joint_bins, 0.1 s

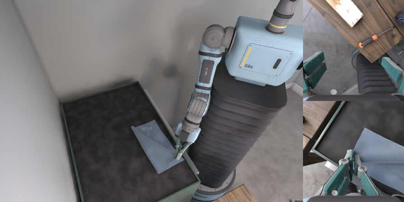R joints 17 -4 117 -10 -110 9, 436 -220 64, 40 -10 -91, -24 -97 0, 1. L joints 68 0 46 0 -114 0, 551 213 158, 0 0 -100, 0 -100 0, 120. Torso joints 492. Camera 865 -209 833, -64 -21 -74, -34 94 3

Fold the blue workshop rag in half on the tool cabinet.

124 126 131 128 130 126 0 128 128 129 128 128 128 255 128
